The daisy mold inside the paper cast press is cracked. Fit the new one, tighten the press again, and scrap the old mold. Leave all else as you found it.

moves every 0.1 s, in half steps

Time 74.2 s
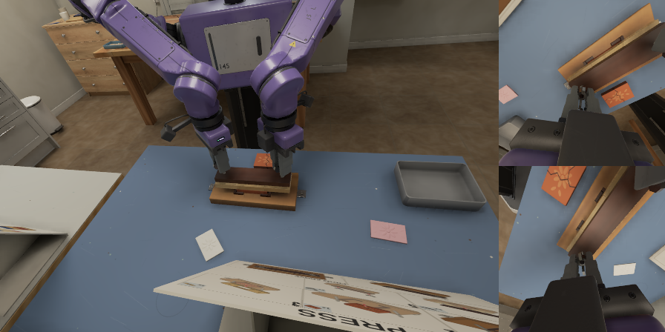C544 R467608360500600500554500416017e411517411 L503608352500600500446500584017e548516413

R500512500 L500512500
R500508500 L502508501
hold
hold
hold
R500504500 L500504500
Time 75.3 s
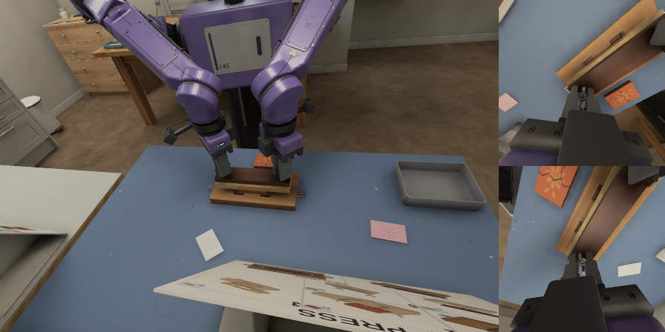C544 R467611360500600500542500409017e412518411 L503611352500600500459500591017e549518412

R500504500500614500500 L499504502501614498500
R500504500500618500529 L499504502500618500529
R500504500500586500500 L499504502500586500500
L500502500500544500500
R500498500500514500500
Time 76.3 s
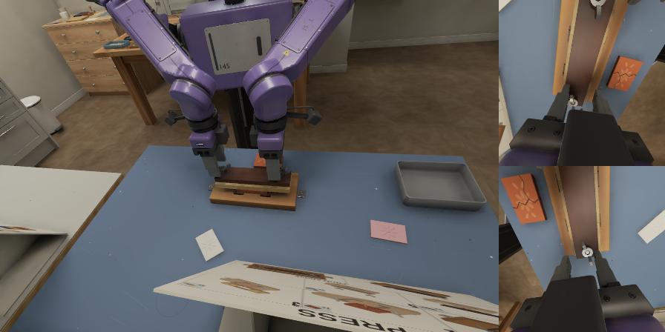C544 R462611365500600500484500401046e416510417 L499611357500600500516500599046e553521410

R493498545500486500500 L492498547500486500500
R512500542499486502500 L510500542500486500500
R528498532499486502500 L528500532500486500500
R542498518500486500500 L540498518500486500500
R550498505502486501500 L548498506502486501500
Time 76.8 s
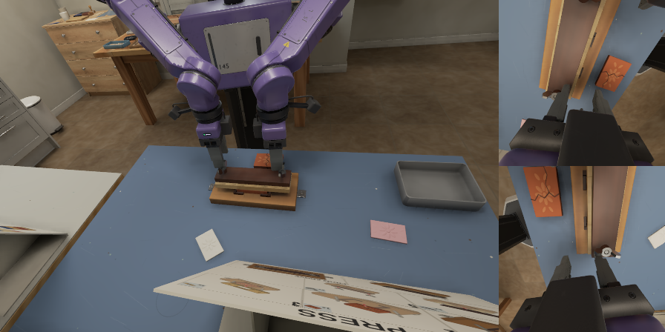C544 R466611371500600499495499400046e416508420 L502611364500600499505501600046e556516414

R552500497503486499500 L553500495502486501500
R543500482500484500500 L543500482500486500500
R528500471500484500500 L529500469500486500500
R507500459500486500500 L507500459501486498500
R488500458501486498500 L489500456501484498500
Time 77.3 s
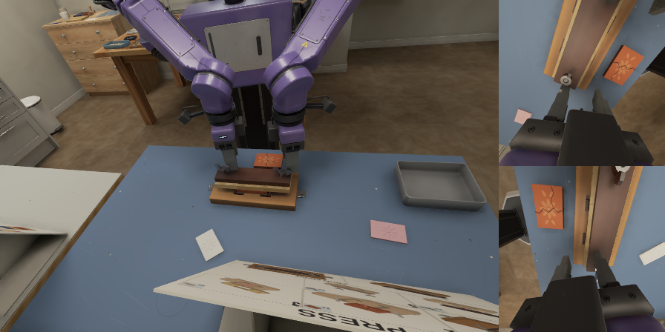C544 R472611367499600500506500400045e420512415 L509611359500600500495500600045e559516415

R472500464499486497500 L470502463500484500500e469516480
R455502474498486499500 L457502474499486502500e463512484
R446502485498486499500 L444502488500486500500e460510487
R440500493499486502500 L439500495498486499500
R446500509499486502500 L446498509498486499500
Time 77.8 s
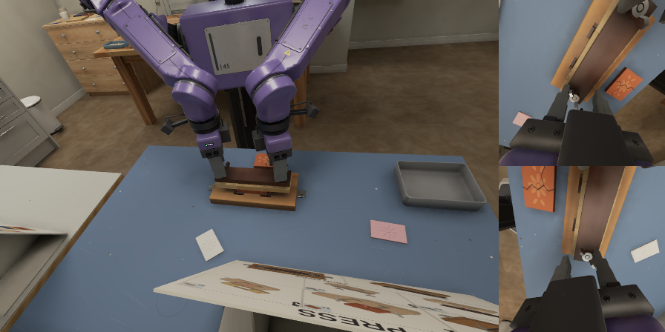C544 R463611362500600500517500401046e413514414 L499611355501600500483500599046e551519411

R459500524500486500500 L459500524499486502500
R480500539500486500500 L481498538499486502500
R498498545499486502500 L497498542499486502500
R515498540501486503500 L515498540500486500500
R532498532502486501500 L532498532500486500500
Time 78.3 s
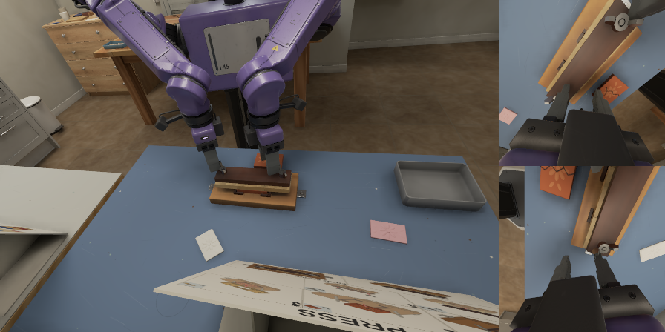C544 R460611369500600499527499404046e408511418 L497611361500600500472500596046e548515414

R545498522502486501500 L545498522500486500500
R551500514500486500500 L549500513500486500500
R546500499500486500500 L547500497500486500500
R537500481500486500500 L537500481500486500500
R520500465501486498500e507526475 L520500465501486498500
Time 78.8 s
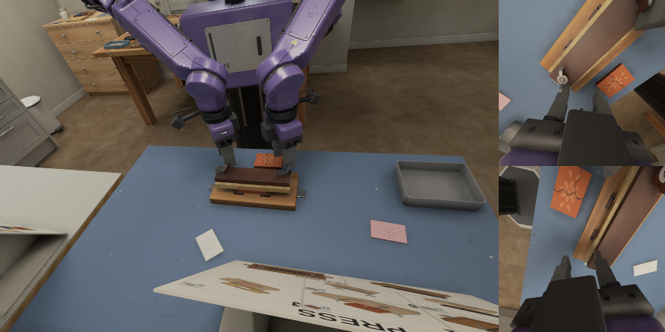C544 R469611370499600500537500407045e414512416 L506611362500600499462501593045e553512417

R506500457501484498500e498528475 L504502456501486498500
R486500457498484499500e484524482 L484502456500486500500
R469502462498486499500 L470502463499486502500
R469502476 L468500477
R478502486500496500500 L476500490500496500500
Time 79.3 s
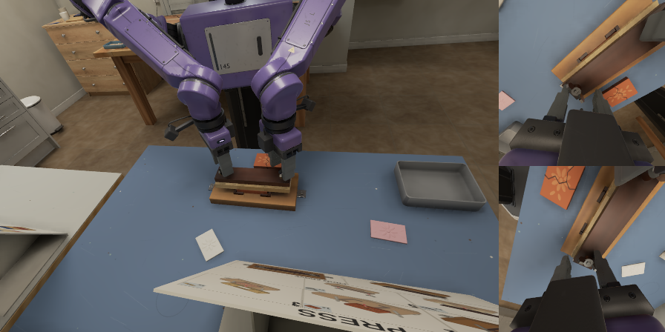C544 R466611362500600500546500411046e410517412 L503611355500600500454500589046e549516413

hold
L498500499
hold
hold
hold
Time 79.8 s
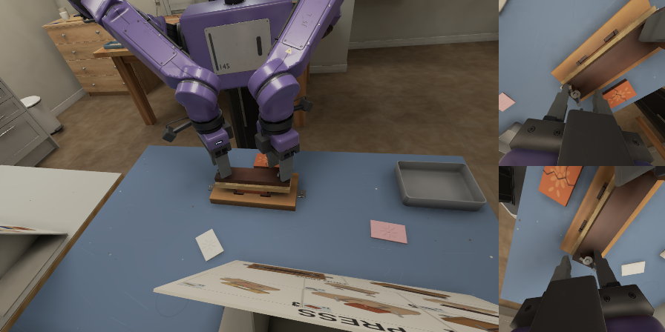C544 R466611362500600500547500412046e410517412 L502611354500600500454500589046e548516413

R482498492500496500500 L484500493500494500500
R466498487500490500500 L467500486500490500500
R455500493500488500500 L457500494500486500500
R456502511500486500500 L454500510500486500500
R466500529500486500500 L466500529500486500500
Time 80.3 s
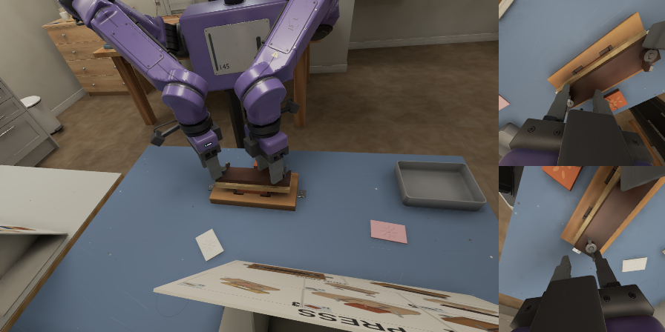C544 R459611361500600500553500415047e405517413 L495611354501600500447500585047e543517412

R482498540500486500500 L480498539500486500500
R501498542500486500500 L501498542500486500500e510478517
R520498539500486500500 L519498541500486500500
R535498535500486500500 L535498535499486502500
R543500527499486502500 L542500529500486500500
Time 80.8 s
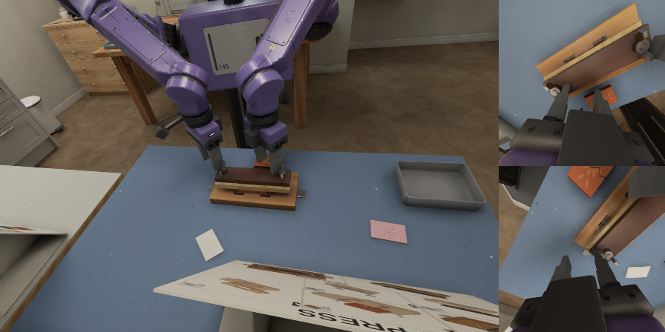C544 R460611369500600500562500421046e403515415 L497611362500600500438500579046e544513416

R546500514500484500500 L545500513500486500500
R542500494500484500500 L543498492500486500500
R532500472501486498500 L534500473500486500500
R520500461500486500500 L520500459500486500500
R502500455500486500500 L502500455501484498500
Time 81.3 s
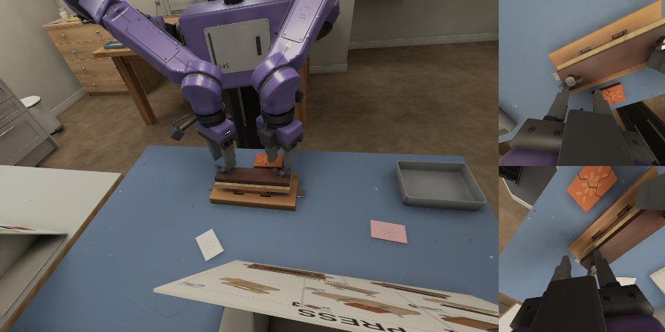C544 R467611367500600500570500429045e408517412 L504611359500600500430500571045e547512417

R482500453500486500500 L483500453500484500500
R465502454500486500500 L465502454500486500500
R456502457498486499500 L456502457498486499500
R454502471498486499500 L453502473500486500500
R455500493500486500500e458510506 L455500493500488500500
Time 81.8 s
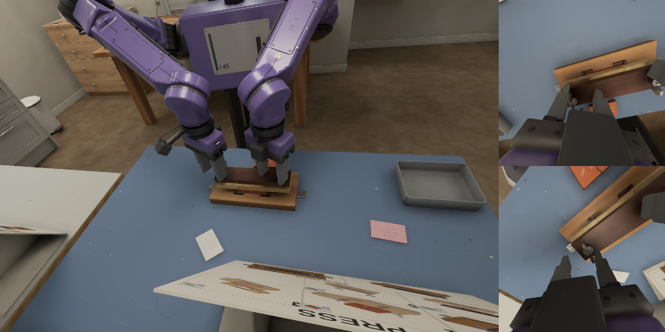C544 R461611358500600500577500436046e405521410 L498611351501600500423500564046e540517412

R462498516500486500500 L460498515499488502500
R471498531500486500500 L469498530497486501500
R487498540500486500500 L484498541499486502500
R504498545500486500500 L504498545500486500500
R520498548500486500500 L522498549500486500500
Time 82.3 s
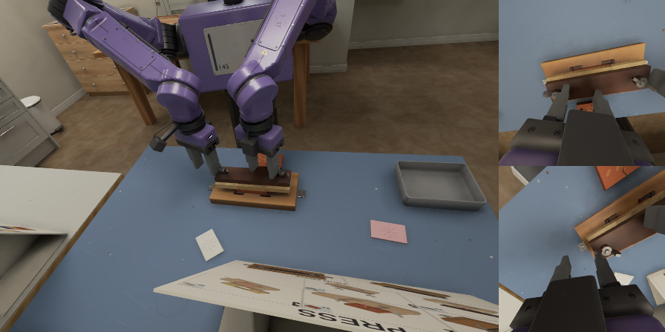C544 R456611364500600499584499446046e397520413 L493611357500600499416500555046e536514415

R532498542499486502500 L532498542500484500500
R540498528500486500500 L538498528500484500500
R542500510500486500500 L540500509502486501500
R539502486 L540500485
R533502471502494501500 L535502470503496499500
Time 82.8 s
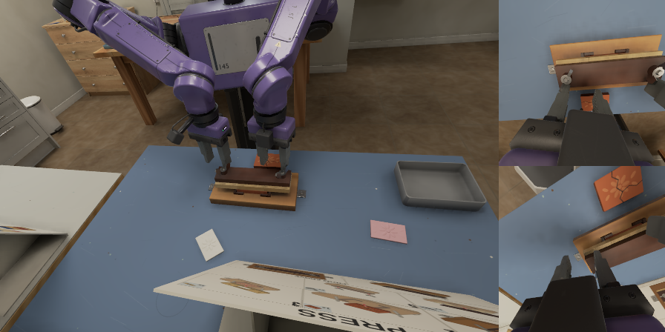C544 R463611368500600499588500453045e401519412 L500611360500600500412500547045e540510418

R518502458 L520502459
R504502451 L506502452
R501506457 L501504459
R507508470 L507508470
R509506484 L509506484
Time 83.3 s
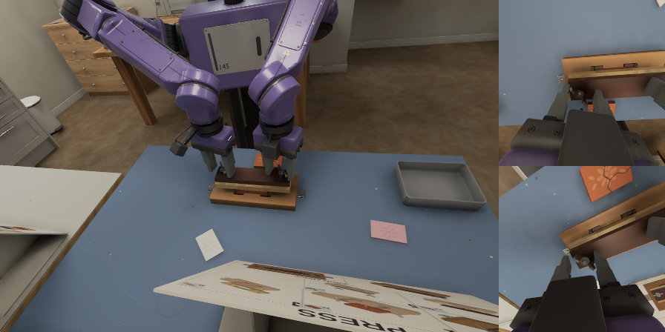C544 R466612360500600500589500454046e406523408 L503612352500600501411500546046e540514415

hold
hold
R499500502498500499460 L499500502498500499460
R498500499500500500460 L497500501498500499460
R498500499500500500460 L500500500500500500460
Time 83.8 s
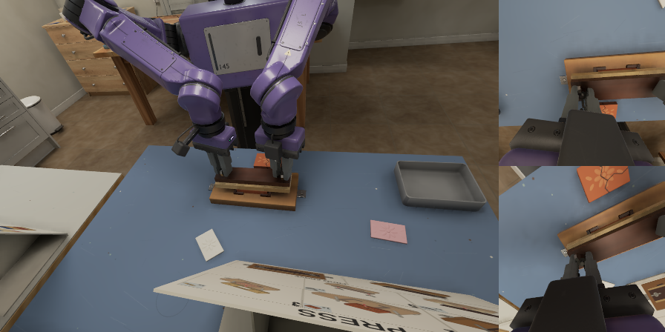C544 R467612360500600500589500454016e407523408 L504612352501600500411501546016e541514414

L500500500502500501483
R500500500500508500500 L500500500500506500500
R500500500500542500500 L500500500500540500500e526510492
R500500500500580500500 L500500500500578500500
R500500500500606500500e528472515 L500500500500606500500
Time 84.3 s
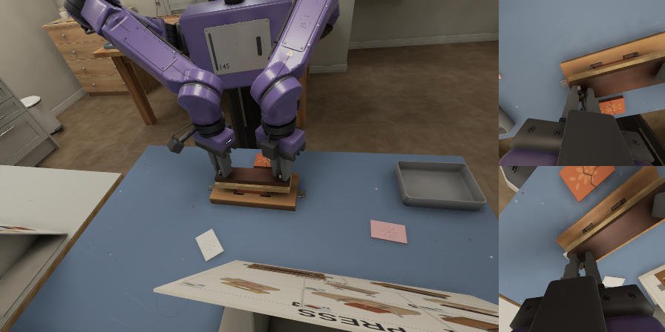C544 R467612360500600500572500430016e409521409 L504612352501600500428501570016e544515413

R500500500500616500500 L500500500502616501500
R498500499500616500500 L499500502502618501500
R498500499500618500500 L497500501502618501500
R498500499500618500500 L497500501500618500500
R498500499500618500500 L499500502502618501500
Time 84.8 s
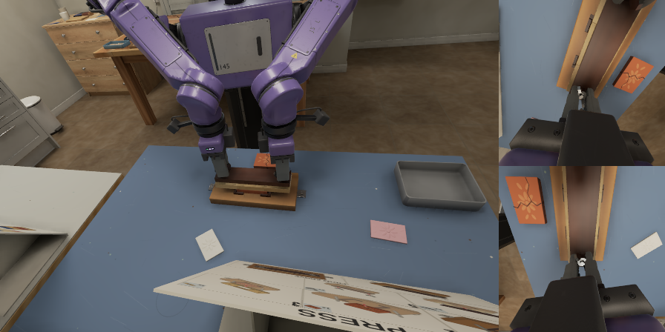C544 R467612360500600500490500401016e417514413 L504612352501600499510501599016e553521410

R498500499500618500500 L499500502502618501500e540536485
R500500500500612500500 L499500502502612501500
R500500500499580502500 L499500502500578500500
L499500502500542500500
hold
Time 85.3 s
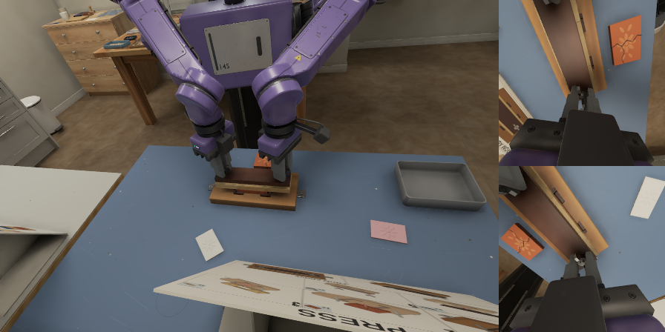C544 R467612360500600500437500423016e426510417 L504612352500600499563500577016e559527408

R500500500500508500500
hold
hold
R500500500500506500524 L499500502502506501524
hold
hold
